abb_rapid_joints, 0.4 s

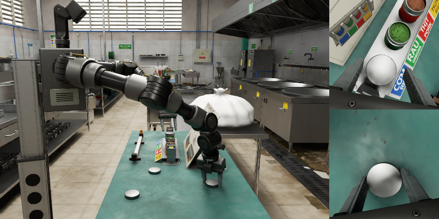R joints 78 44 -116 57 -41 16 -109, 616 -464 15, 20 17 -96, 65 -76 0, 57. L joints 88 17 -122 63 -35 31 -125, 638 115 100, -3 -49 -87, -100 6 0, 70. Torso joints 823. Base. Camera 57 -1423 543, 33 92 -19, 94 -34 0
T_ROB_R: MoveAbsJ [77.8,44.1,-115.9,57.2,-41.2,15.6,-109.0], vmax, fine, tool0;
T_ROB_R: g_MoveTo 57.2;
T_ROB_L: MoveAbsJ [88.0,17.3,-121.9,62.8,-35.2,31.4,-124.8], vmax, fine, tool0;
T_ROB_L: g_MoveTo 70.4;
Set_torso [822.8];
Set_base [0.0,0.0,0.0];

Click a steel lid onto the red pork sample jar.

T_ROB_R: MoveAbsJ [83.5,47.1,-115.1,64.9,-46.1,13.1,-107.1], vmax, fine, tool0;
T_ROB_R: g_MoveTo 47.3;
T_ROB_L: MoveAbsJ [94.6,23.8,-118.3,87.5,-44.0,11.5,-105.1], vmax, fine, tool0;
T_ROB_L: g_MoveTo 79.9;
Set_torso [823.8];
Set_base [-0.1,0.0,0.0];
